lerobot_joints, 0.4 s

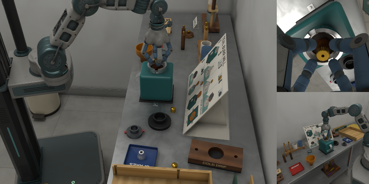R joints 69 -73 30 79 1 71 96, 564 -123 203, 0 0 -100, -4 -100 0, 39, tips 0 -29 157, 29 0 157, 0 29 158, -29 0 158. Torso joints 584. Base. Camera 288 -1358 1057, 11 76 -64, 98 -18 -3
{"j1.pos": 68.9, "j2.pos": -73.3, "j3.pos": 30.4, "j4.pos": 78.6, "j5.pos": 0.8, "j6.pos": 71.1, "j7.pos": 95.7, "grip.pos": 24, "thumb_x.pos": 0.0, "thumb_y.pos": -28.6, "thumb_z.pos": 157.5, "index_x.pos": 28.9, "index_y.pos": 0.0, "index_z.pos": 157.3, "middle_x.pos": 0.0, "middle_y.pos": 29.1, "middle_z.pos": 157.7, "ring_x.pos": -29.1, "ring_y.pos": 0.0, "ring_z.pos": 157.8, "t1.pos": 584.3, "forward.pos": 0.0, "left.pos": 0.0, "turn_left.pos": 0.0}

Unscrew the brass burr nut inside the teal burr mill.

{"j1.pos": 66.3, "j2.pos": -70.1, "j3.pos": 28.7, "j4.pos": 80.9, "j5.pos": 0.0, "j6.pos": 70.4, "j7.pos": 147.2, "grip.pos": 24, "thumb_x.pos": 0.0, "thumb_y.pos": -28.6, "thumb_z.pos": 157.5, "index_x.pos": 28.8, "index_y.pos": 0.0, "index_z.pos": 157.3, "middle_x.pos": 0.0, "middle_y.pos": 29.0, "middle_z.pos": 157.8, "ring_x.pos": -28.9, "ring_y.pos": 0.0, "ring_z.pos": 157.9, "t1.pos": 583.5, "forward.pos": 0.0, "left.pos": 0.0, "turn_left.pos": 0.0}
